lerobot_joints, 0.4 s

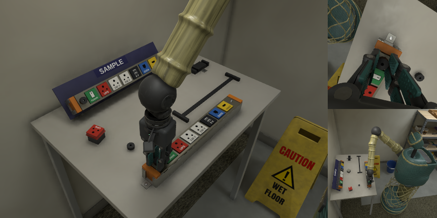R joints 133 7 37 120 -57 -37 159, 577 21 925, -1 0 -100, 100 9 -1, 22. Torso joints 652. Base. Camera 278 399 1523, 45 -61 -65, -79 -61 2
{"j1.pos": 132.8, "j2.pos": 6.9, "j3.pos": 36.8, "j4.pos": 119.8, "j5.pos": -57.1, "j6.pos": -36.7, "j7.pos": 159.2, "grip.pos": 20, "t1.pos": 651.9, "forward.pos": 0.0, "left.pos": 0.0, "turn_left.pos": 0.0}

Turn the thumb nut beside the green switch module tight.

{"j1.pos": 131.3, "j2.pos": 8.5, "j3.pos": 38.6, "j4.pos": 119.9, "j5.pos": -60.0, "j6.pos": -38.7, "j7.pos": 151.0, "grip.pos": 30, "t1.pos": 652.1, "forward.pos": 0.0, "left.pos": 0.0, "turn_left.pos": 0.0}
